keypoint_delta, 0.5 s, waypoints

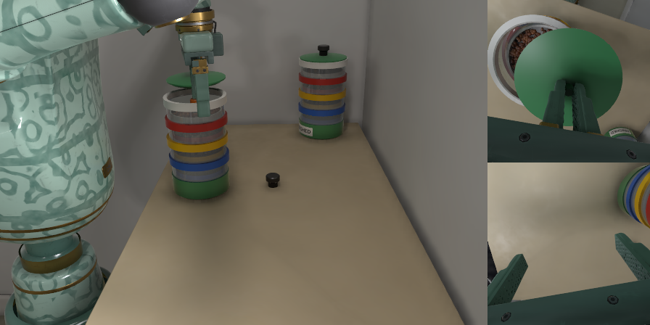R -85 226 800, 1 100 0, -17 1 98, 110. L -119 225 1055, 0 100 1, 0 -1 100, 11. Base. Camera 1324, -1 40 92, 100 4 0

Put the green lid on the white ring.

R499500500 L500518455498501493498500502 B500500500
